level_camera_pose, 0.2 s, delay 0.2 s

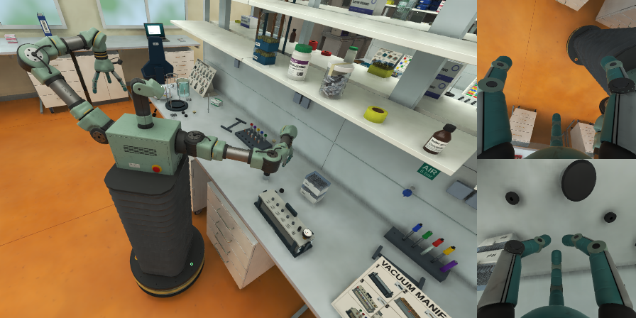R 377 861 1021, 13 99 6, 12 -7 99, 22, tips 0 -19 147, 16 10 146, -16 9 146. L -652 537 1160, 0 100 0, 100 0 -9, 142, tips 0 82 147, 71 -41 147, -71 -41 147. Base. Camera 1903, 7 64 76, 99 -11 0
R594715505513599506512493599022t500500500i500500500m500500500 L337634540500600500600500491142t500500500i500500500m500500500 B500500500

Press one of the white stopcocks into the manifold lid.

R593717539515599509498491600024t500499500i501500500m499501500
